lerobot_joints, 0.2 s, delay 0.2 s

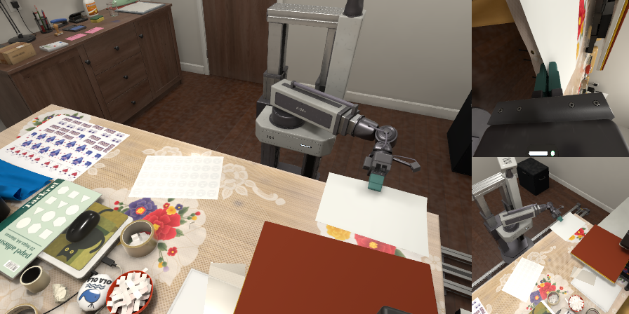R joints -69 9 4 -60 -71 -10, 358 388 12, 88 1 -47, 47 0 88, 2. Torso joints 388. Base. Camera 1102 271 701, -67 -34 -66, -43 90 -3
{"j1.pos": -69.2, "j2.pos": 8.5, "j3.pos": 4.1, "j4.pos": -60.0, "j5.pos": -71.1, "j6.pos": -10.5, "grip.pos": 2, "t1.pos": 388.1, "forward.pos": 0.0, "left.pos": 0.0, "turn_left.pos": 0.0}

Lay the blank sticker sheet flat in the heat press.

{"j1.pos": -68.8, "j2.pos": 9.3, "j3.pos": 4.9, "j4.pos": -66.6, "j5.pos": -69.6, "j6.pos": -8.2, "grip.pos": 1, "t1.pos": 388.1, "forward.pos": 0.0, "left.pos": 0.0, "turn_left.pos": 0.0}
